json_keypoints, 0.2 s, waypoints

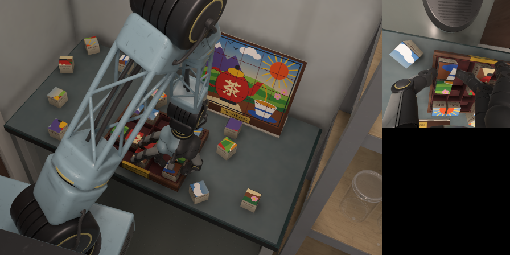R 445 -136 74, 0 10 -100, 3 99 10, 41, tips 0 -33 176, 30 113 166, 0 31 178, -30 114 165. Base. Camera -281 -322 1242, 60 12 -79, 27 -96 6
{"arm": {"points": [444.8, -148.1, 193.3, 444.1, -166.6, 70.9, 446.0, -105.9, 76.9], "thumb": [0.0, -33.3, 175.7], "index": [30.3, 113.2, 165.9], "middle": [0.0, 31.0, 178.0], "ring": [-30.3, 113.8, 165.3]}, "base": [0.0, 0.0, 0.000]}

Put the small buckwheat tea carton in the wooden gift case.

{"arm": {"points": [444.8, -148.0, 192.2, 444.1, -165.0, 69.9, 446.0, -107.4, 75.6], "thumb": [0.0, -32.3, 175.7], "index": [30.3, 113.8, 165.2], "middle": [0.0, 29.5, 178.0], "ring": [-30.3, 113.7, 165.4]}, "base": [-0.1, 0.0, 0.000]}
